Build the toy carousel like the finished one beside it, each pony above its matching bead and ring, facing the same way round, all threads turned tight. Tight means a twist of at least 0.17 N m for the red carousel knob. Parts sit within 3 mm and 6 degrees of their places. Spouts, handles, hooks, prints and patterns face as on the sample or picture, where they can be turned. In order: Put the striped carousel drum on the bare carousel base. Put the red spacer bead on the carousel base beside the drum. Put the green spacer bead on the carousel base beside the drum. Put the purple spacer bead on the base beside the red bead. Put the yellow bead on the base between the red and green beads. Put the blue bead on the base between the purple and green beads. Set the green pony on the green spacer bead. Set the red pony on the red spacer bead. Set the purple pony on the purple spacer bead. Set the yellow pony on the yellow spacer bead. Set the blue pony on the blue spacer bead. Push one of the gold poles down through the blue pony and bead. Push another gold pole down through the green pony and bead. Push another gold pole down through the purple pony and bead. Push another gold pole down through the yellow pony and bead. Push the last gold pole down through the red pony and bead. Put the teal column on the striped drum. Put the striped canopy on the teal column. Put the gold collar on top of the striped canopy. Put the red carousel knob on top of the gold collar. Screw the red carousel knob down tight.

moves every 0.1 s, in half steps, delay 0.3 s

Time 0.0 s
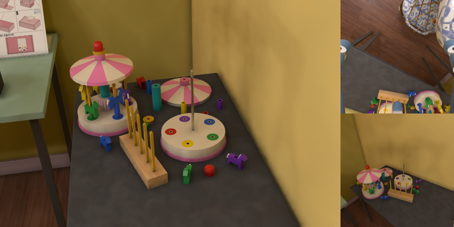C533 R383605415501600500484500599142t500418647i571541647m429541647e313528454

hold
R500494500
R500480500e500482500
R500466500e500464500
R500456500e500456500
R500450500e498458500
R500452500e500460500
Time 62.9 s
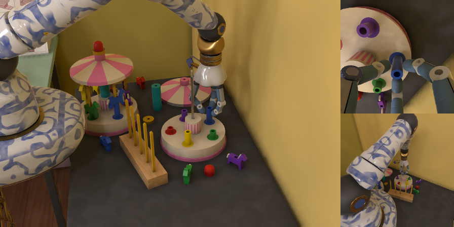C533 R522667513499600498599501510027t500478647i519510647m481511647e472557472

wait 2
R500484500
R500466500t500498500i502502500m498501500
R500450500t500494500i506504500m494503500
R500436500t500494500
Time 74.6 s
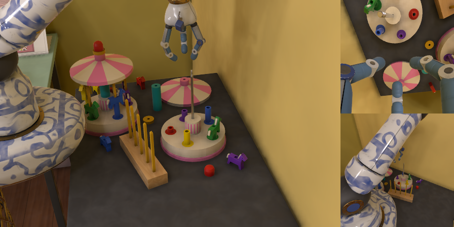C533 R502629528506600498417506555043t500471647i526515646m474515647e463543460

R452546581e518534562
R455544580
R455546580502500502500
R455548578502498502500
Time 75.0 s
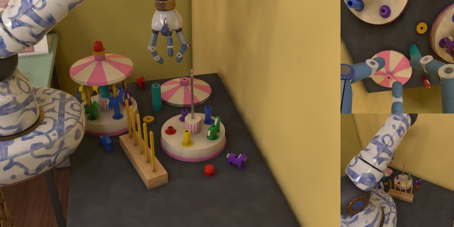C533 R492640546504600499416504554043t500471647i526515646m474515647e467549474

R457550578
R457550576502500500500
R455554576
R458556574502498500500e491554565
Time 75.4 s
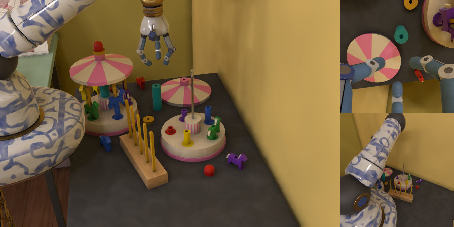C533 R482651563502600499416503554043t500471647i526515646m474515647e468557490

R461554569502498500500
R464548563
R472536550502500500500
R480526535
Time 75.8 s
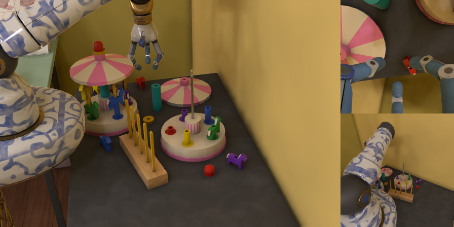C533 R473663580501600499415501553043t500471647i526515646m474515647e465569506

R491514519
R497504506502498500500
hold
hold
